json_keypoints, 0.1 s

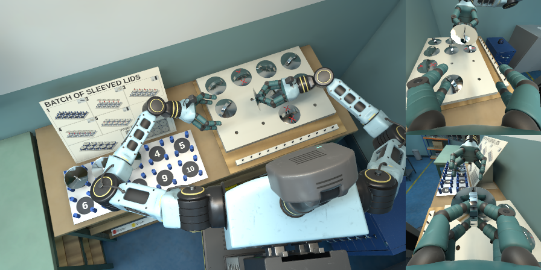R 476 -39 1012, -7 92 -38, 99 10 7, 0, tips 18 -4 128, 19 5 129, -19 6 129, -19 -3 129. L 437 142 1007, 3 -91 -40, -100 -5 4, 88, tips 19 52 131, 19 -52 131, -19 -52 131, -19 52 131. Base. Camera -45 227 2057, 36 -3 -93, -10 -100 0
{"right": {"points": [484.1, -149.9, 1057.1, 466.3, -40.1, 1011.0, 486.1, -38.1, 1012.5], "thumb": [18.0, -4.1, 128.4], "index": [18.6, 5.3, 128.7], "middle": [-18.6, 5.9, 129.1], "ring": [-18.6, -3.3, 129.0]}, "left": {"points": [434.1, 251.5, 1055.3, 383.4, 139.3, 1009.0, 490.9, 144.2, 1004.7], "thumb": [18.7, 52.1, 130.7], "index": [18.6, -51.8, 131.0], "middle": [-18.6, -52.0, 131.1], "ring": [-18.6, 51.6, 131.3]}, "base": [0.0, 0.0, 0.000]}

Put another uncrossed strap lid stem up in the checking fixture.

{"right": {"points": [466.9, -152.2, 1042.1, 454.2, -33.4, 1026.9, 474.2, -32.9, 1027.4], "thumb": [18.6, 10.8, 120.1], "index": [18.6, -18.2, 114.0], "middle": [-18.6, -19.4, 112.2], "ring": [-18.6, 22.0, 111.5]}, "left": {"points": [455.8, 188.8, 1042.9, 403.8, 69.1, 1027.0, 511.4, 70.9, 1025.4], "thumb": [18.8, 52.3, 130.7], "index": [18.6, -51.4, 131.1], "ring": [-18.6, 51.6, 131.2]}, "base": [0.1, -0.1, 0.000]}
